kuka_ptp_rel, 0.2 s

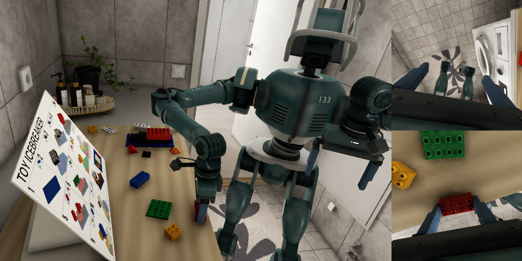R joints 82 47 -84 98 -95 91 120, 479 -223 31, 0 0 -100, -93 -36 0, 62. L joints 116 26 -94 93 -67 96 -112, 438 79 222, 0 0 -100, 0 -100 0, 110. Torso joints 371. Base. Camera 1032 -122 562, -86 -23 -45, -31 94 12

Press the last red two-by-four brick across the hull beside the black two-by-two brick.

R: PTP_REL {A1 1.12, A2 1.00, A3 0.75, A4 1.06, A5 1.07, A6 1.42, A7 0.03}
R: GRIP(52.4)
L: PTP_REL {A1 0.03, A2 0.03, A3 0.01, A4 0.10, A5 0.01, A6 -0.01, A7 0.07}
